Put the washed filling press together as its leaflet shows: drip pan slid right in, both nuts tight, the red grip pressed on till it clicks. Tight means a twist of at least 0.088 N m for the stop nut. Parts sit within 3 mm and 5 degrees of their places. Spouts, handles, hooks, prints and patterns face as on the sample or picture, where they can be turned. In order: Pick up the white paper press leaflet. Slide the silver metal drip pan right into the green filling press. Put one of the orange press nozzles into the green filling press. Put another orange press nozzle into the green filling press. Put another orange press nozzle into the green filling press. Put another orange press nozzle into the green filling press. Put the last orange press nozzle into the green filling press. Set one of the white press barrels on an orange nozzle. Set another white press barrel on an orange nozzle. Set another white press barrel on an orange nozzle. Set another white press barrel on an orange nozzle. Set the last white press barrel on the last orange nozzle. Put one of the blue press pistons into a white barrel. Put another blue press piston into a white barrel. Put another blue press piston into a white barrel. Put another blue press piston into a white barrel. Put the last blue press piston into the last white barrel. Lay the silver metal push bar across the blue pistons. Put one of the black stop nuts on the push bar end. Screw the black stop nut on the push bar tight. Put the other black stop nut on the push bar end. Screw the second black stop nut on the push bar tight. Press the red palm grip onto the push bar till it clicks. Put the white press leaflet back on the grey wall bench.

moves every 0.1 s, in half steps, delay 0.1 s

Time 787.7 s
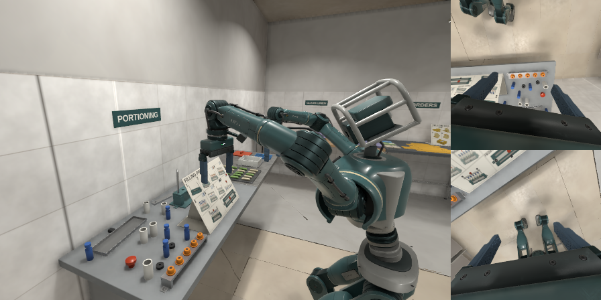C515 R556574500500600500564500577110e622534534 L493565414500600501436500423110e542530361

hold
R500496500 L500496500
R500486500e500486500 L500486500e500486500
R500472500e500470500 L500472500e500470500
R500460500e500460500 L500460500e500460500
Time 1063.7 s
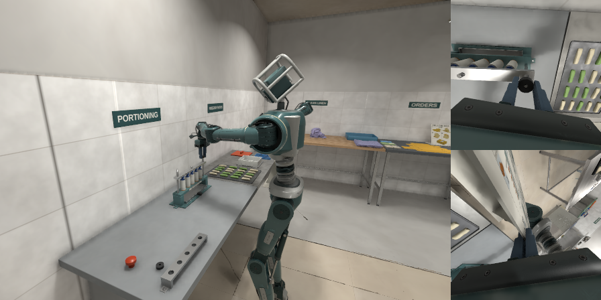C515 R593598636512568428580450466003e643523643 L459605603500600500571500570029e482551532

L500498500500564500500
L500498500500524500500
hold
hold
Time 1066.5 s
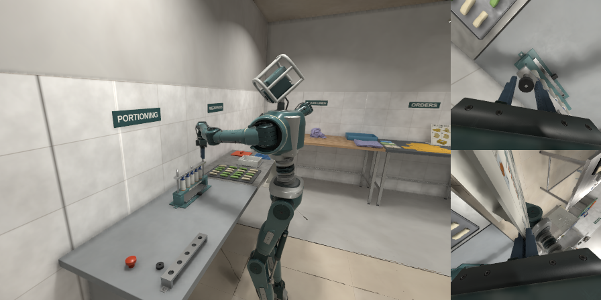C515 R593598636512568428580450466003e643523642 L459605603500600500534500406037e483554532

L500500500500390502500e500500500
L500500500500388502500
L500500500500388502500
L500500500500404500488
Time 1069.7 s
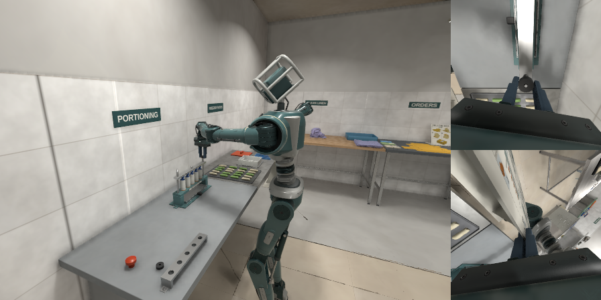C515 R594598636512568428580450466003e643523642 L459605603501600500424501565029e482551532

L498500500500544500500
L498500500500544500500
L498500500500542500500
L498500500500528500500
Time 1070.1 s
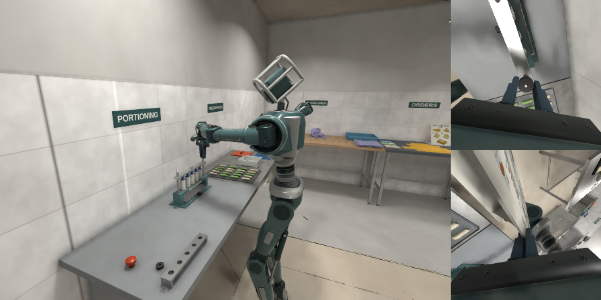C515 R594598636512568428580450466003e643523642 L459605603501600500445501583030e482551532

hold
hold
L500500500500500500510
hold
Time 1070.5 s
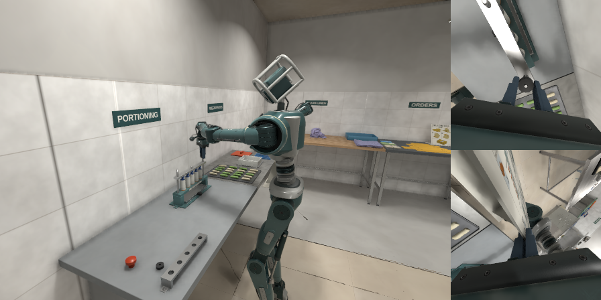C515 R593598636512568428580450466003e643523642 L459605603500600500452501588030e482551532

hold
L500500500
L500498500
L500488500
L502476498
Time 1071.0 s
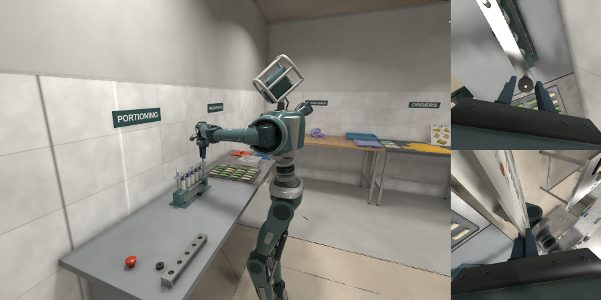C515 R593598636512568428580450466003e643523642 L459605603500600499452501588039e482551532

L508472488500496502500
L513474470498492502500
L507484444498484504500
L500496420496478506511
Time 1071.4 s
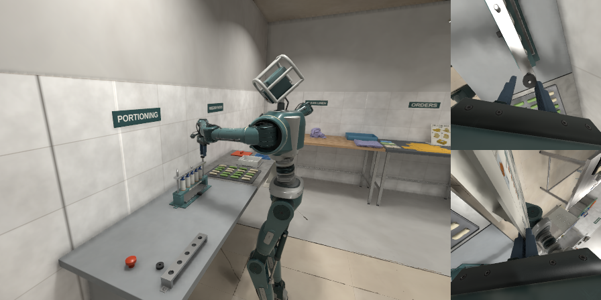C515 R594598636512568428580450466003e643523642 L461599599499600499448500586039e477550524

L490508402494476506500
L482512392494474506500
L474516389494472508500
L472520389492470506500e480508408
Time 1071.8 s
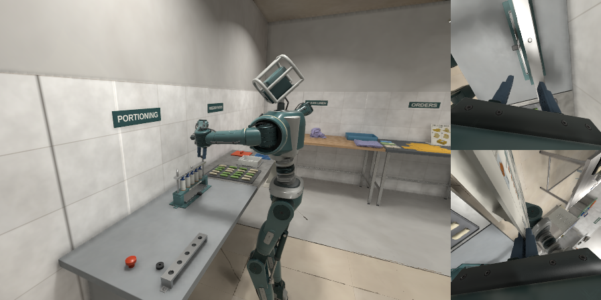C515 R593598636512568428580450466003e643523642 L459600581495600496435500576050e470552509

L472522389492472506500e486504410
L470522391492472506500e492506412
L470522391490472506500e498508418
L470522391490472504500e502504422
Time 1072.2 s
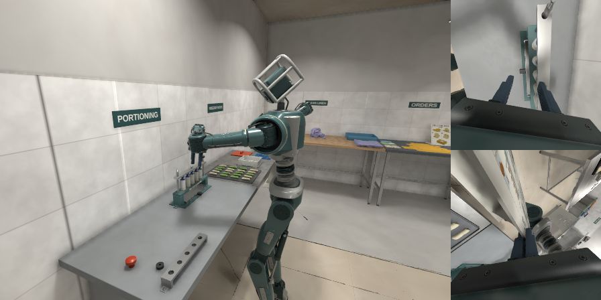C515 R593598636512568428580450466003e643523642 L452605554491599488419500558050e467554484

L472524391490472504500
L472524393490472504500
L472524393490472504500
L472526393490472504500
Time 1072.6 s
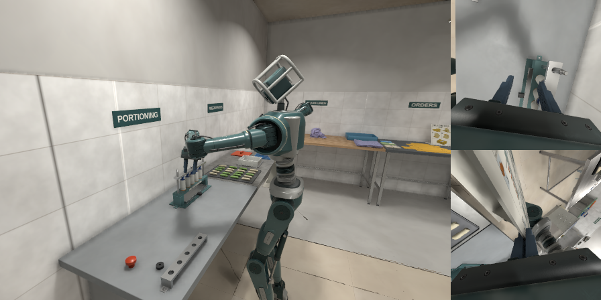C515 R593598636512568428580450466003e643524642 L446610531491597479408500540050e469556468

L474526391490472504500
L474526391490472504500
L476528393490472502500
L476528393490472502500e523498450
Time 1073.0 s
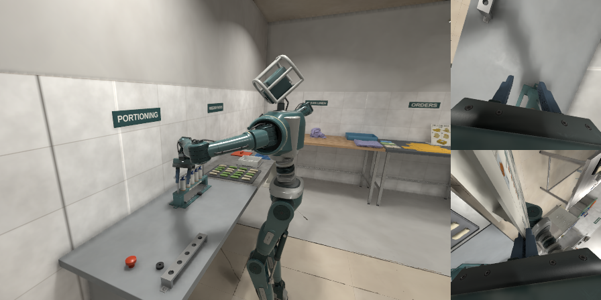C515 R593598636512568428580450466003e643524642 L440616507494595470402500519050e474557454

L478528394490472502500e523496454
L478528394490472502500e521496460
L480530394490472500500
L480530394490472500500
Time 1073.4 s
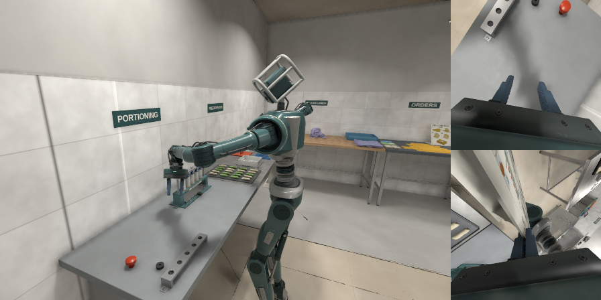C515 R593598636512568428580450466003e643523642 L435622484501593463400500498050e479556445

L482530394490472500500
L484530394488474498500
L488532394488474498500
L488532396490472498500
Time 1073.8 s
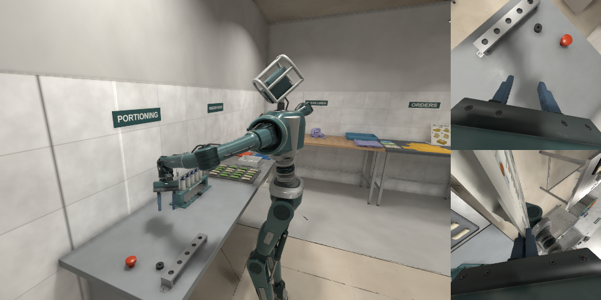C515 R593598636512568428580450466003e643523642 L431629461511589457403501477050e482558440

L490534396490472498500
L494534396490472498500
L500536396490472498500
L506538398492474496500e494516514
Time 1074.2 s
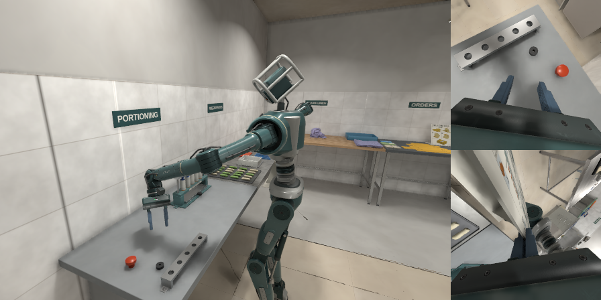C515 R593598636512568428580450466003e643523642 L430636438522586454410500457050e483561440

L514540410492476496500
L520538424492478498500
L519534450494484498500
L515524474
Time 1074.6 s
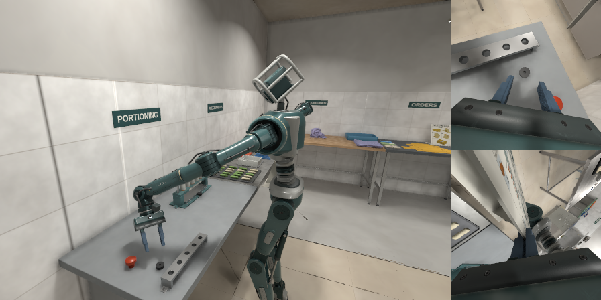C515 R593598636512568428580450466003e643523642 L433645420533583454419500442050e482566444

L506514492500498500500
hold
hold
hold
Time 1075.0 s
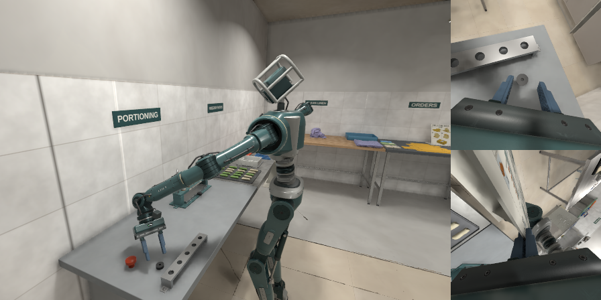C515 R593598636512568428580450466003e643523642 L434647418534582455420500440050e482567445

hold
hold
L500502500
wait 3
L508508498
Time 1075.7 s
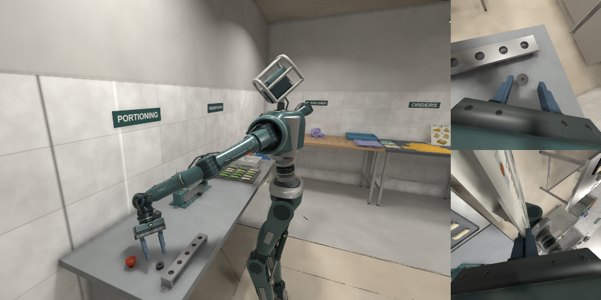C515 R593598636512568428580450466003e643523642 L434647418534582455420500440050e482567445

L514516494498500500500
L516526490
L514532490
L510532492
